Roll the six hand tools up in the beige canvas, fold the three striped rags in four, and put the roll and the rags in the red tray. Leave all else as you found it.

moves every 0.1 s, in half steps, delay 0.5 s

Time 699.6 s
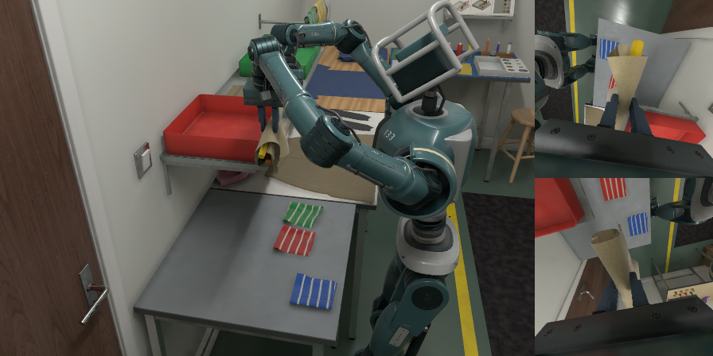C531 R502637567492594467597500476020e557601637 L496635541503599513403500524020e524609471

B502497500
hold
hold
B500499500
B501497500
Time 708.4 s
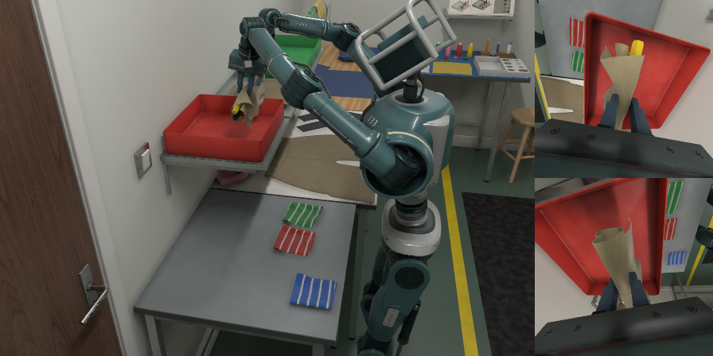C531 R481642648473592472595521477020e563615687 L475640622483597518405479523020e516610547

R493536505 L494536503
R502534500498500498500 L502534500498500498500
R510534497499500494500 L510534497499500494500
R519528496497500490500 L521530496497500490500
R527526493497500488500 L527524493497500488500
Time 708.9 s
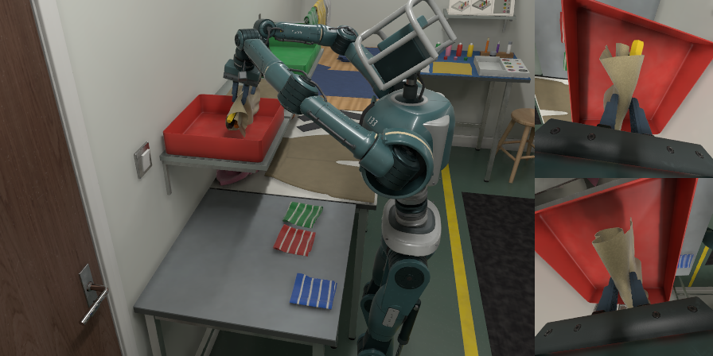C531 R476651652472592472595522477020e561618688 L470649625482596519405478523020e514615550

R531520494497500488500 L529520493497500488500
R531516494497500488500 L529518493497500488500
R523514495497500490500 L523514495497500490500
R517510496497500494500 L517508494497500492500
R508504499 L508504497
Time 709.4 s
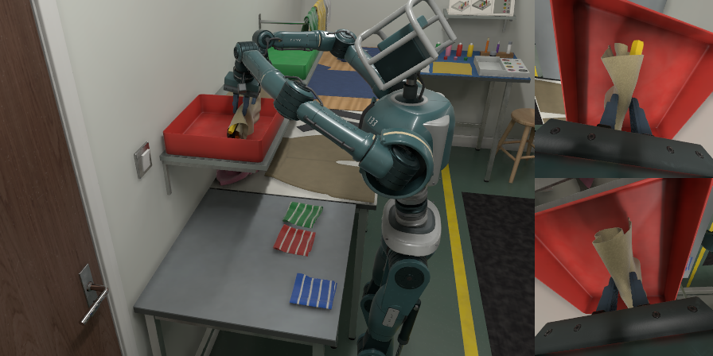C531 R477661652476593471596517477020e561621690 L471659626486597518404482523020e511618549

hold
hold
hold
hold
hold
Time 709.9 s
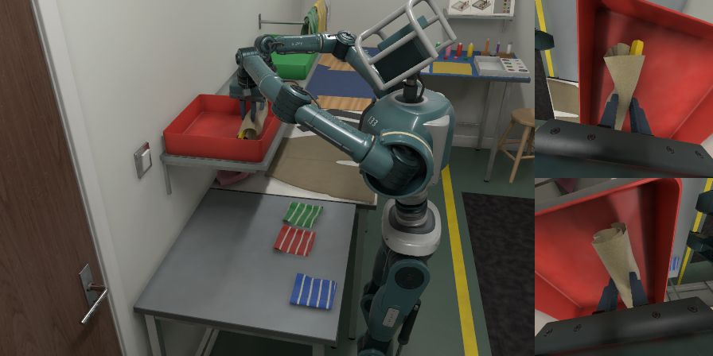C531 R484665650485594468597507477020e562623692 L478664624496599515403493523020e510620547

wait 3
R502502498500500498500 L502502500
R502504498 L504504498
R504506498 L502508498500500498500
R504508498500500498500 L502508498
R504510500 L504510498
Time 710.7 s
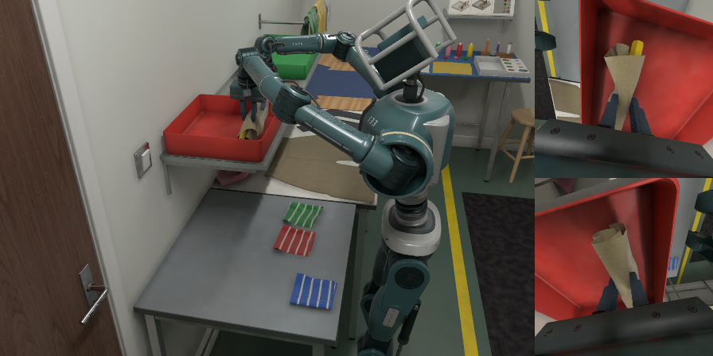C531 R484665650485594468597507476020e562623692 L478664624497599515403493523020e509620547

R504510498 L506510499498500498500
R504508498500500498500 L506510499
R504508498 L504510498500498498500
R504508498498498498500 L502510498500498498500
R504508498 L504510498
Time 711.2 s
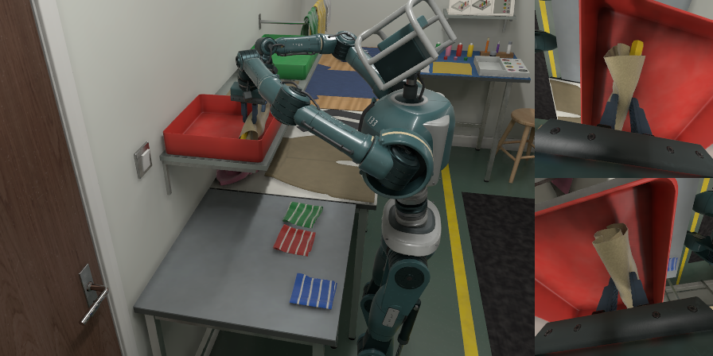C531 R485667650487594468597506476020e562623692 L479666624497599515403494524020e509621546

R502508500500500498500 L504510500
R502510500 L502512500500500498500
R502510498500500498500 L500512498
R502508498 L500510498498500498500
R502508500498500498500 L502510500
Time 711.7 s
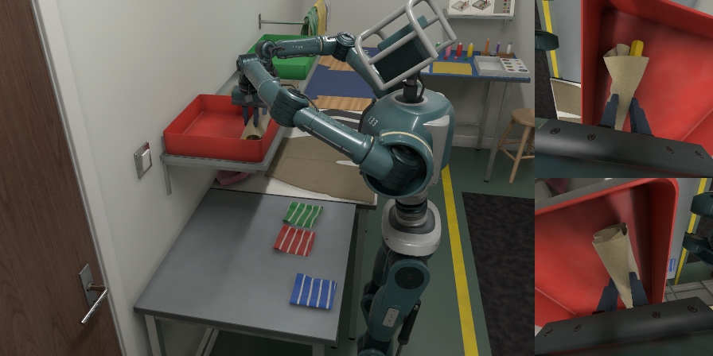C531 R486670650489594468597504477020e562624693 L480669623499599515403496523020e508622546

R502508500 L502512500
R500510500 L500512500500500498500
R500510500500500498500 L500510500
R502508500 L502510500
R502508500 L502510500
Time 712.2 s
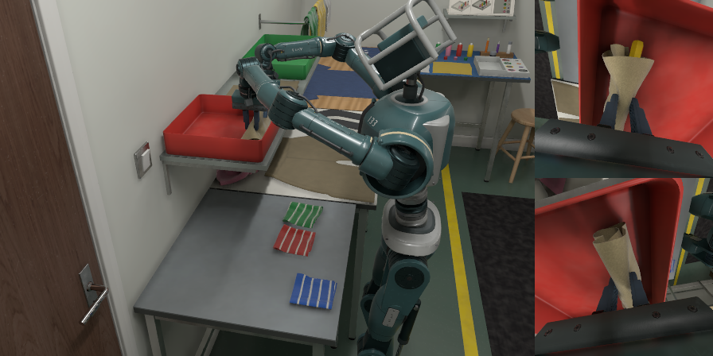C531 R486672649490594468597502477020e562625693 L481672623501599514403498523020e507623545

R502510500 L500510498500500498500
R500508500500500498500 L500508500
R500504500 L500506500
R500502500
L500502500
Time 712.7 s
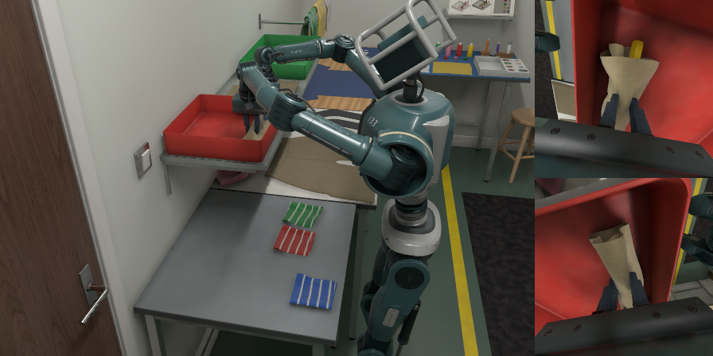C531 R487675649491594467597501477020e562626693 L481675623502599514403499523020e507624545

hold
hold
hold
hold
hold
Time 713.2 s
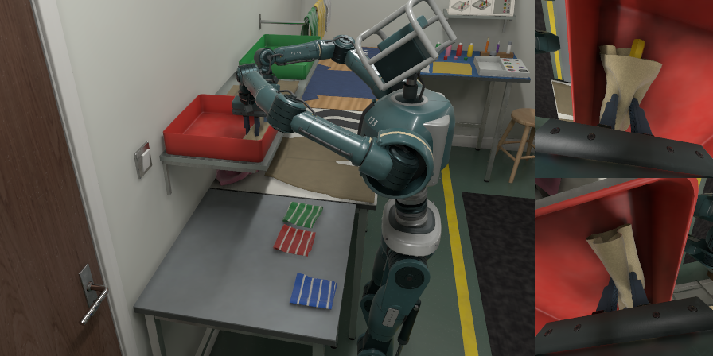C531 R487677650492594468597500477020e561627693 L481676623503599514403499523020e506625545

R500500500500500500510 L500500500500500500510
R500500500500500500503 L500500500500500500503
R500500500500500500509 L500500500500500500504
hold
hold
hold
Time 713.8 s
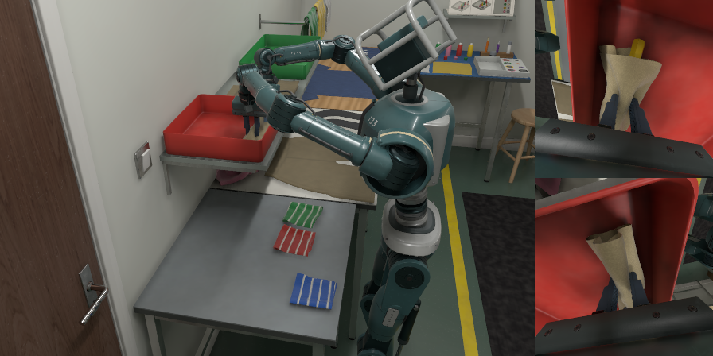C531 R487677650492594468597500477020e561627693 L481677623503599514403499523020e506626545

R500500500500500500506 L500500500500500500507
hold
R500500500500500500507 L500500500500500500506
hold
R500500500500500500506 L500500500500500500507
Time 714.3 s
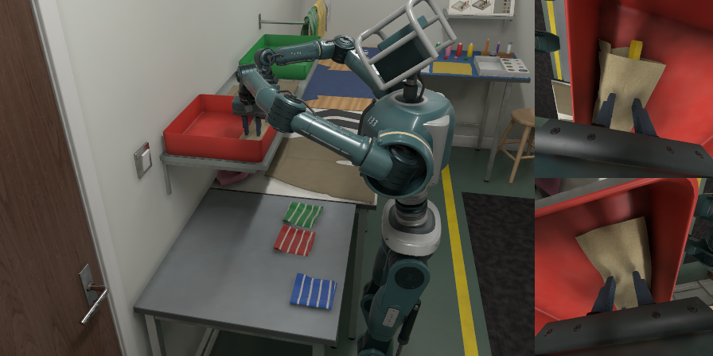C531 R487677650492594468597500477030e561627693 L481677623503599514403499523030e506626545

hold
hold
hold
R500494500 L500496498
R500488502 L500490498
